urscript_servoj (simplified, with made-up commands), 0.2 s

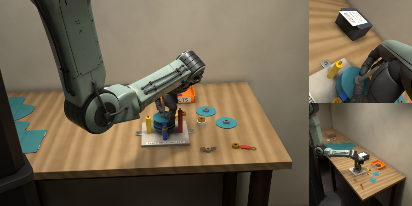R joints -12 -1 96 37 -81 -69, 443 215 916, -2 4 -100, 16 99 4, 11, tips 23 34 129, 25 74 131, 8 54 76, -14 52 67. Torso joints 840. Base. Camera -135 -673 1528, 46 76 -47, 84 -54 -5
servoj([-0.2178, -0.0148, 1.6740, 0.6424, -1.4217, -1.2001])
rq_move(231)
set_thumb([0.023, 0.034, 0.129])
set_index([0.025, 0.074, 0.131])
set_middle([0.008, 0.054, 0.076])
set_ring([-0.014, 0.052, 0.067])
set_torso([0.840])
set_base([0.000, 0.000, 0.0000])

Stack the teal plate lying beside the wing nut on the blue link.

rq_move(217)
set_thumb([0.023, 0.030, 0.129])
set_index([0.024, 0.081, 0.131])
set_middle([0.008, 0.052, 0.084])
set_ring([-0.014, 0.049, 0.074])
set_base([0.000, 0.000, -0.0001])
